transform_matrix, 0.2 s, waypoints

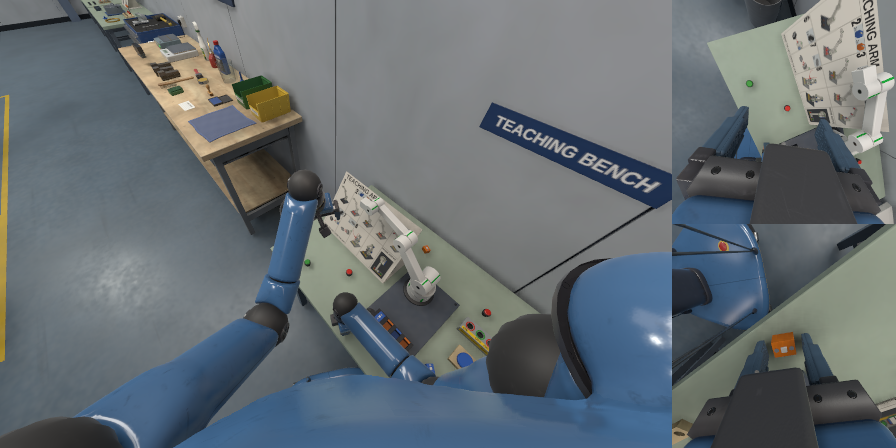R 329 -86 807, -1 0 -100, 100 5 -1, 48. L 568 -56 1162, 30 -17 -94, -3 -99 17, 94. Base. Camera 104 -14 1748, 59 -11 -80, -19 -98 0
right matrix: -0.046 0.999 -0.005 0.329 0.999 0.046 0.001 -0.086 0.002 -0.005 -1.000 0.807; gripper: 0.048
left matrix: 0.953 -0.026 0.303 0.568 0.026 -0.986 -0.166 -0.056 0.303 0.167 -0.938 1.162; gripper: 0.094
base: 0.000 0.000 0.000

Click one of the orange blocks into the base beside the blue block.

right matrix: -0.046 0.999 -0.004 0.328 0.999 0.046 0.001 -0.086 0.002 -0.004 -1.000 0.806
